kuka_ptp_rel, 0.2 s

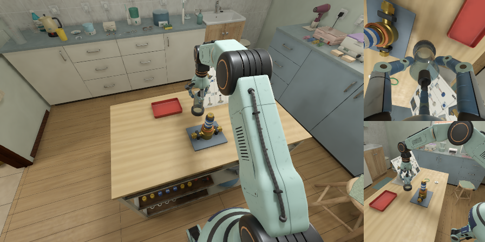R joints 8 48 62 0 64 0, 630 -95 975, -1 -1 -100, 99 -14 -1, 53, tips 0 -34 146, 29 17 146, -31 17 147. Torso joints 306. Base. Camera 43 187 1553, 60 -19 -77, -30 -96 0

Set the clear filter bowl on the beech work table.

PTP_REL {A1 -0.08, A2 3.55, A3 -1.04, A4 0.00, A5 -2.51, A6 0.06}
GRIP(38.3)
